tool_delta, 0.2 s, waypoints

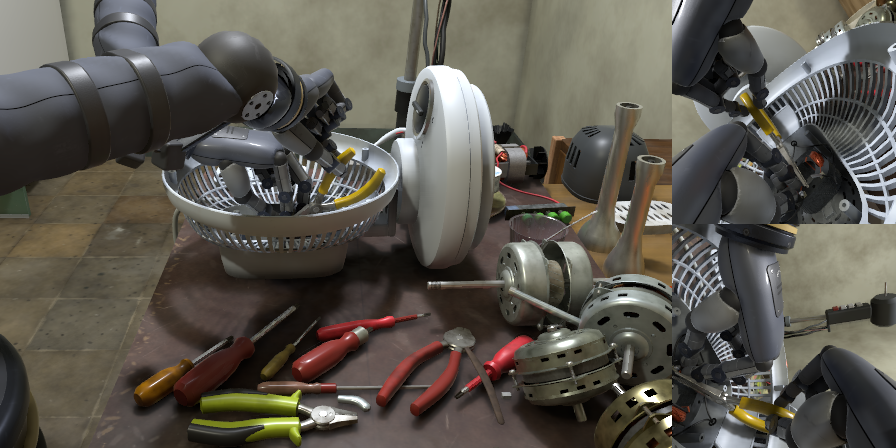R 6 264 682, 60 75 29, -17 -24 96, 1, tips 17 35 125, 16 57 126, 6 45 62, -10 43 56, -22 42 51. L -55 346 697, 39 92 6, -92 39 -1, 0, tips 14 -40 122, 23 -48 125, 6 -57 125, -10 -41 60, -22 -40 54. Camera 396, 1 45 89, 100 -2 0

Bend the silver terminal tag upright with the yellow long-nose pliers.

R500498502496499497499t502515495i502486494m500500500r500499500l501500501 L499506513497500502500t502498500i500502499m500506499r500500500l500500500
